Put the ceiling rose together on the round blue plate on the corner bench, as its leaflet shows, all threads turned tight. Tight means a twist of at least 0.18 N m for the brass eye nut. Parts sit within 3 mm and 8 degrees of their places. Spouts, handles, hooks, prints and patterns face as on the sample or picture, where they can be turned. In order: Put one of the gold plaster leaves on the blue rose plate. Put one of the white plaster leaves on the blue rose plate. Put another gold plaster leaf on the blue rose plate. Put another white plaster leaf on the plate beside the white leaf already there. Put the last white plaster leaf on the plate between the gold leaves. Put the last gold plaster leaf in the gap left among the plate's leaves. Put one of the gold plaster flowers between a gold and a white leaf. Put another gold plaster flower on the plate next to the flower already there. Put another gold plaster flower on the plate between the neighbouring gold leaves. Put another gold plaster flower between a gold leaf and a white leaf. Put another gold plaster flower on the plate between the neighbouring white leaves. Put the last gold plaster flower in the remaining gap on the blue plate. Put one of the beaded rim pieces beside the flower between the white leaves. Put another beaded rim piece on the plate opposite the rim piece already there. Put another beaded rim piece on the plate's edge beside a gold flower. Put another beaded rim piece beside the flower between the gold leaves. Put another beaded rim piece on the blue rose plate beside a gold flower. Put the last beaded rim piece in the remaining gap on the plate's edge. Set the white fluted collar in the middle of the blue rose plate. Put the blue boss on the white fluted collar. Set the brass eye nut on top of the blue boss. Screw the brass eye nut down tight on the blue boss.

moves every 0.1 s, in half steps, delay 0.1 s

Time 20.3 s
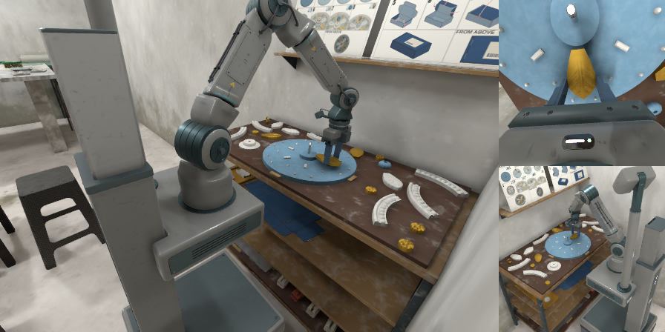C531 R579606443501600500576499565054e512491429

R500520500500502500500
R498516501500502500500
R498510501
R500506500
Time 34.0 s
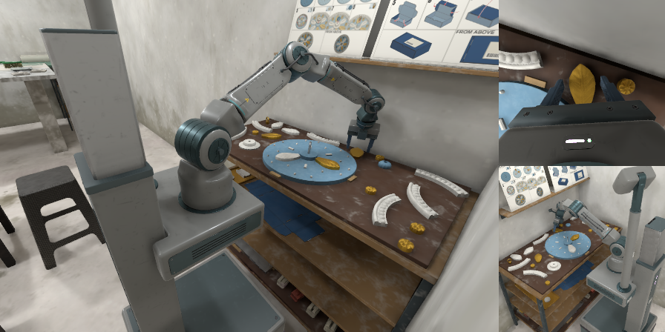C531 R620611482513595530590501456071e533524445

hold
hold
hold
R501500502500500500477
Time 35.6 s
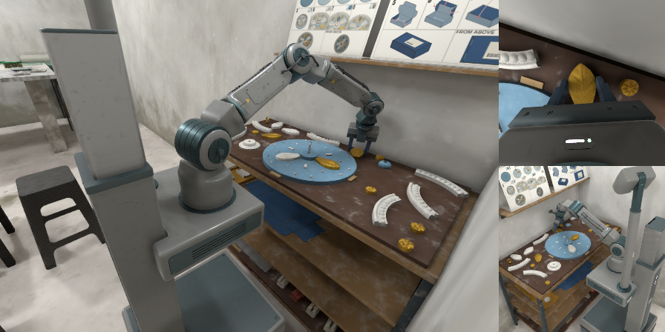C531 R620612482513595530590501456054e533524445

R477468500
R457462503500498500500
R433460508498494501500e443446508
R414462510498494501500e430438508
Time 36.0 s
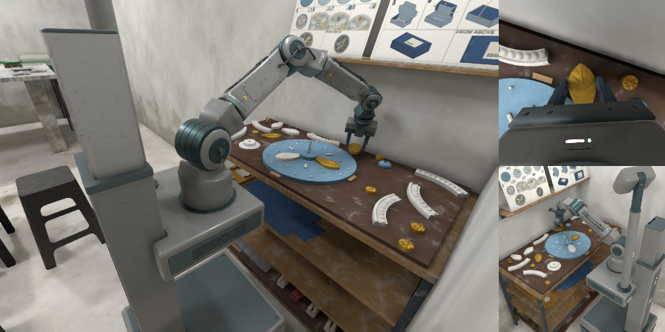C531 R615606482513595530590501457054e529518445

R403462511500494500500e424434500
R399462509500492500500
R400474511498492501500
R403490511498494501500
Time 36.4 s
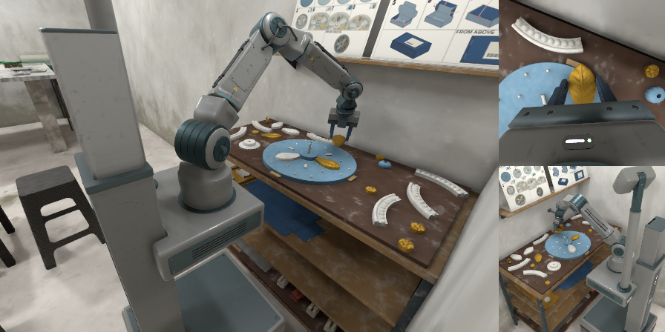C531 R595598484512595530592501462054e513504445

R412510509498494501500
R423526508500494500500
R440532508501494502500
R461526505
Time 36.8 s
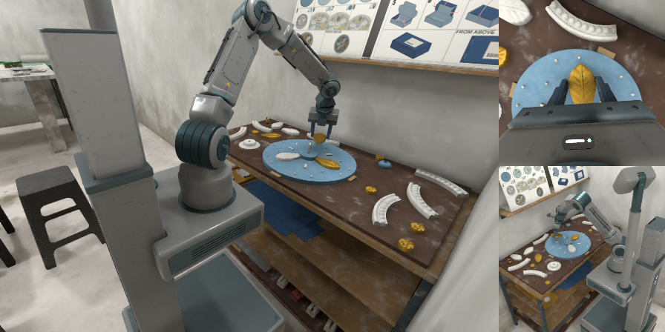C531 R576599486510595530594501466054e501496443

R478516501
hold
hold
hold
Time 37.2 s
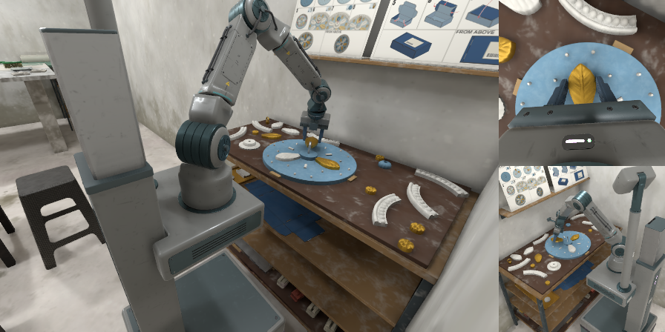C531 R570603487509595531594502467054e500495443

hold
hold
R500504500
R501508502
R501514502
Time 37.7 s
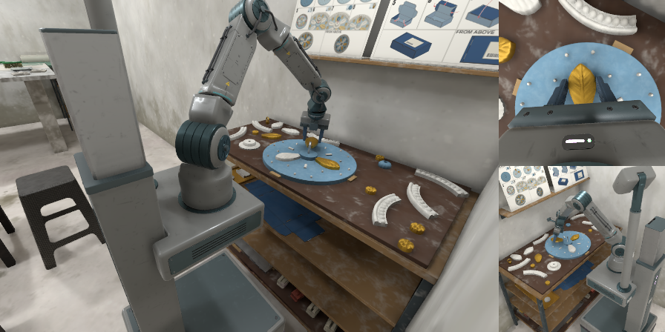C531 R570604487509595531594502467054e500495443

R500518500
R500520500e504510512
R500520500
R500516500
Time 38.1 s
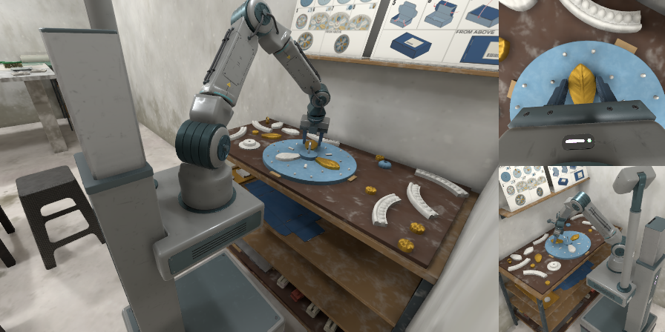C531 R571608487509595531594502467054e501497444

R502510499
hold
R500504500
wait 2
R500504500500500500510
R500504500500500500508
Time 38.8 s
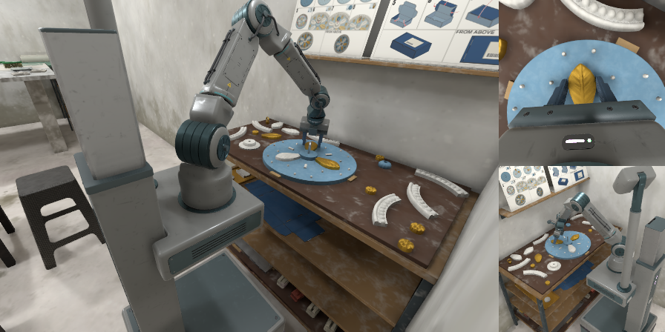C531 R571609487509595531594501467054e502498445

R500504500
hold
hold
hold
R500496500
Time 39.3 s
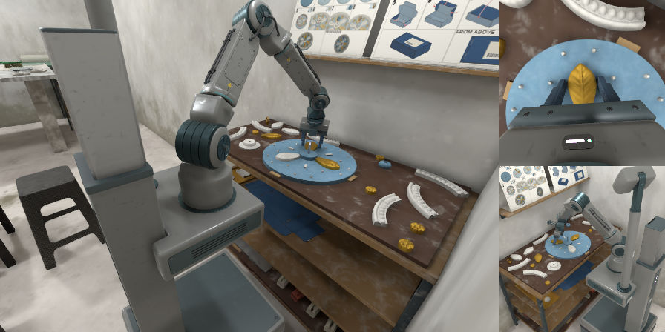C531 R571610487509595531594502467062e502498445

R500490500
R500482503
R500476510
R499468526500504500500
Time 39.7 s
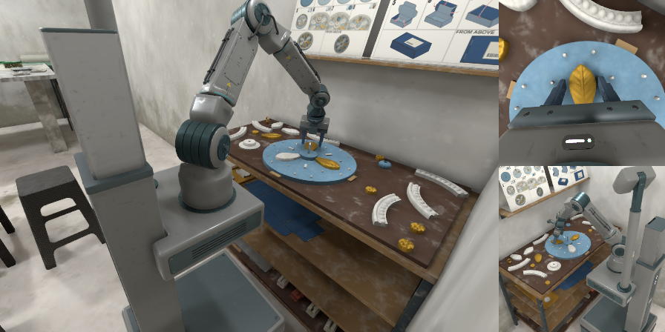C531 R571607488509595531594501467062e502497445

R498460544500506500500
R496456564499506498500
R493460580500508500503
R485468592500510500500e470528540
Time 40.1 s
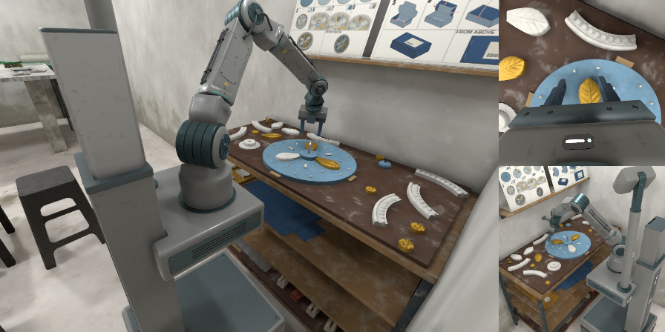C531 R570598499511595530593501463063e497497447

R477478595500510500500e466534544
R463490596500510500500
R456500594500510500500
R450506593500510500500
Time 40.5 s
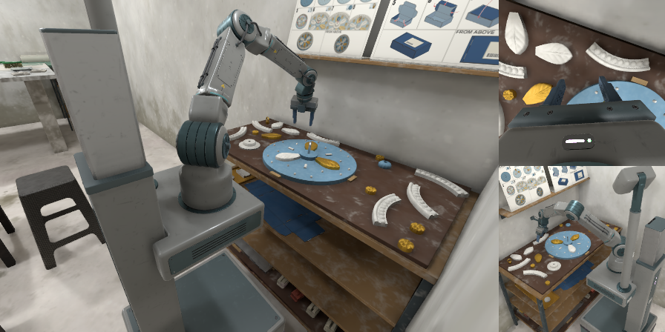C531 R563594519512595529590502456065e490504456

R449508594502512499500
R446510594502510499500
R446510594500510500500e470556543
R449514592500510500500e476564544
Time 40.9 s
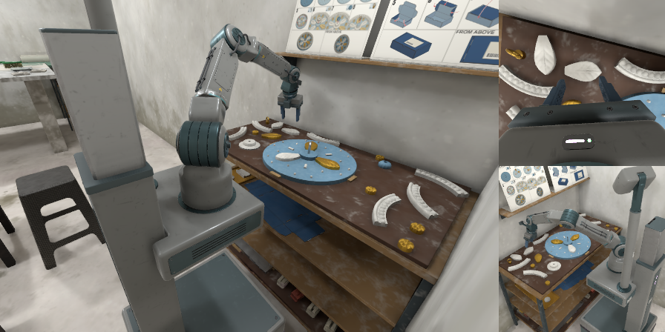C531 R552596539515595527586501449065e483513464

R452520589500510500500
R461522575502508499500
R470522560503508500500
R479520541
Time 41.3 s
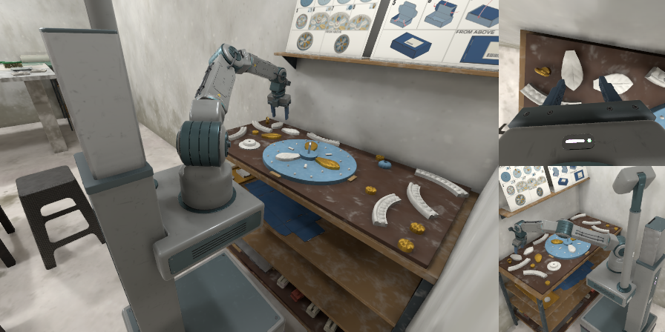C531 R542601557517595526582501443065e480527473

R489516526500502500500
R496508511
hold
hold
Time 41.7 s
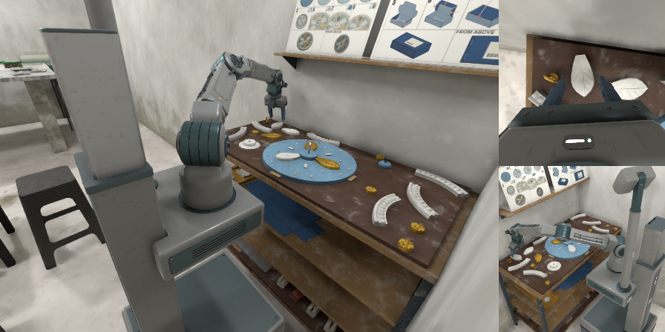C531 R540603562517595525581501441065e481533475

hold
hold
R500504500
R502510499
R502522499
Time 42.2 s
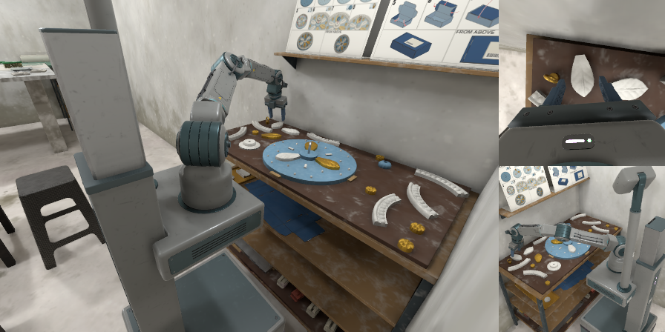C531 R540604562517595526581501442065e481533475

R502530499
R500534500
R500530500
R500524500
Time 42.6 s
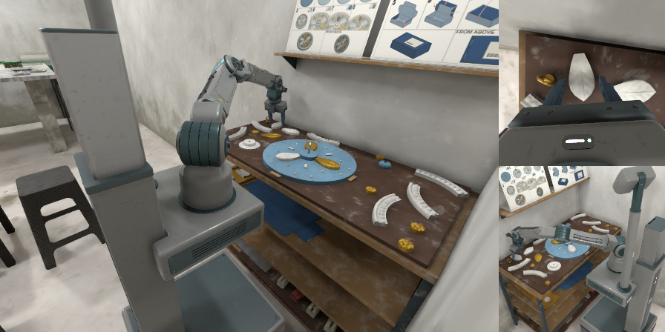C531 R540610562517595525581501442065e481536476

R502516499
hold
hold
R500500500501498502483
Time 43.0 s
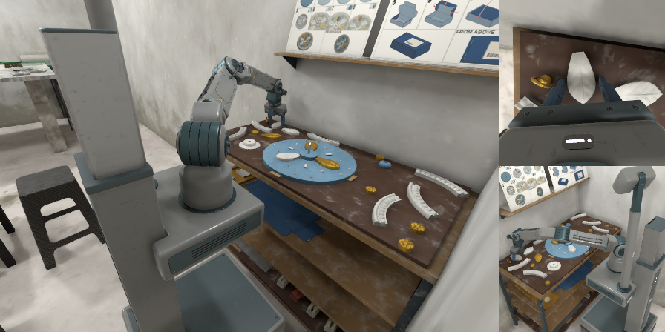C531 R540613562517595526581501442065e481537477

hold
R500498500500500500500
hold
R500500500
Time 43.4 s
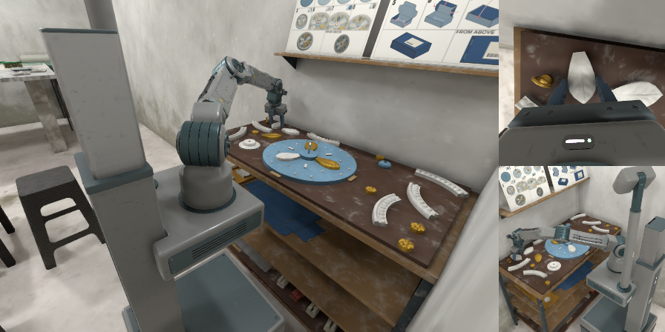C531 R540613562516595526581502442054e482537476

hold
R500500500500500500490
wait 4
R500494500
R500490500
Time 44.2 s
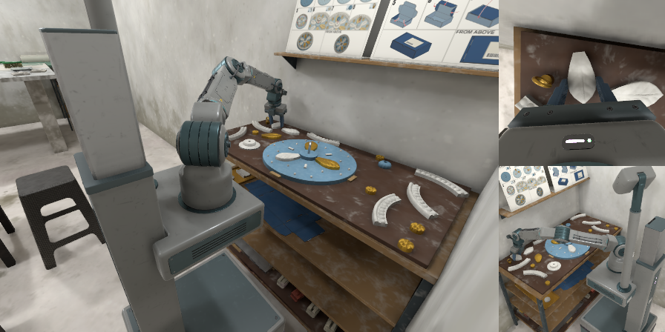C531 R540613562516595526581502442054e482537477

R502480499
R500474497
R501466494502502499500e490484497
R500464490502506499500
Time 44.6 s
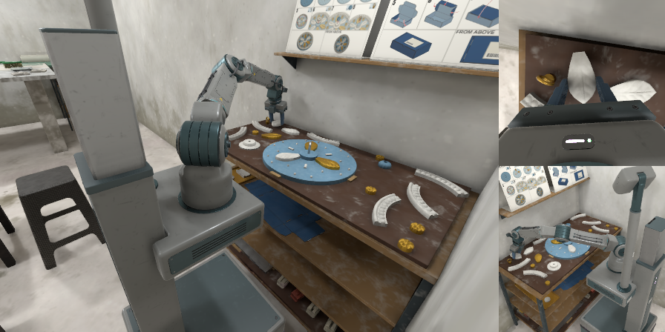C531 R540609562517595526581502442054e482535476

R500468480500514500500
R503476468498520501500
R503484458500526500500
R503490448500534500500
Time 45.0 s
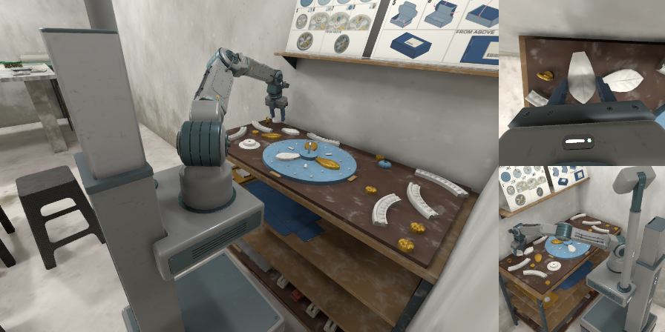C531 R541603556519595524574502433054e478530474

R504494442500538500500
R506496438498538501500
R504496439498538501500
R504496439499538498500e462490493
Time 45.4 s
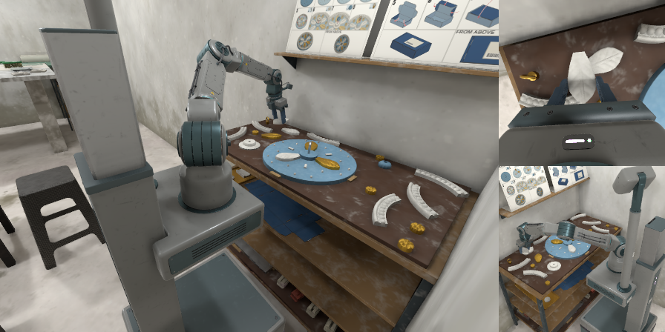C531 R541602544524595518553502415054e470524472

R504494439499538498500e462494493
R504494439500538500500e468494494
R505494441500538500500
R505496441498538501500
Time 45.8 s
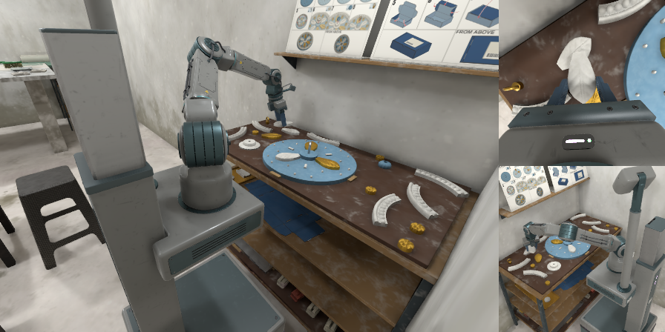C531 R542601531529595510526502404054e462522470

R504496439498538501500
R506496438500538500500
R504494439499538498500
R504494439499538498500
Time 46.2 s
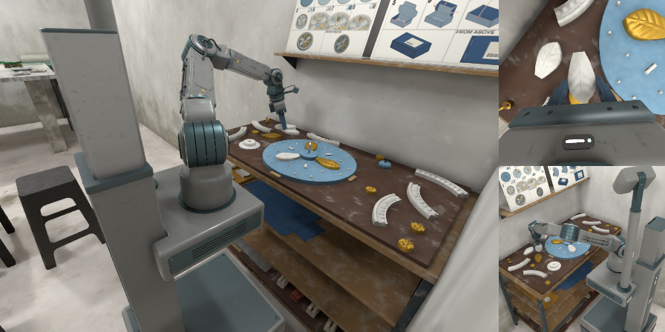C531 R543600518530596501498502400054e458520468

R502496440498538501500
R504498439498538501500
R505498441500538500500e488506501
R505500441500536500500e488508501
